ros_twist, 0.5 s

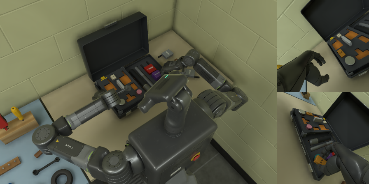R 375 -343 97, -1 -1 -100, 82 57 -2, 21, tips 15 28 124, 23 64 125, 6 64 126, -10 43 56, -22 42 51. L 404 56 152, 0 0 -100, -100 -1 0, 38, tips 15 -20 124, 24 -73 125, 7 -73 125, -10 -40 65, -21 -39 60. Base. Camera -258 328 1268, 46 -33 -82, -59 -81 0

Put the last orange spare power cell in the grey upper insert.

right_twist: {linear: {x: 0.127, y: 0.260, z: -0.003}, angular: {x: 0.01, y: 0.01, z: 1.39}}
right_gripper: {position: 0.006}
right_thumb: {thumb_x: 0.000, thumb_y: 0.000, thumb_z: 0.000}
right_index: {index_x: 0.000, index_y: 0.000, index_z: 0.000}
right_middle: {middle_x: 0.000, middle_y: 0.000, middle_z: 0.000}
right_ring: {ring_x: 0.000, ring_y: 0.000, ring_z: 0.000}
right_little: {little_x: 0.000, little_y: 0.000, little_z: 0.000}
left_twist: {linear: {x: 0.002, y: 0.000, z: -0.001}, angular: {x: 0.00, y: 0.00, z: 0.00}}
left_gripper: {position: 0.038}
left_thumb: {thumb_x: 0.000, thumb_y: 0.000, thumb_z: 0.000}
left_index: {index_x: 0.000, index_y: 0.000, index_z: 0.000}
left_middle: {middle_x: 0.000, middle_y: 0.000, middle_z: 0.000}
left_ring: {ring_x: 0.000, ring_y: 0.000, ring_z: 0.000}
left_little: {little_x: 0.000, little_y: 0.000, little_z: 0.000}
cmd_vel: {linear: {x: 0.000, y: 0.000}, angular: {z: 0.000}}
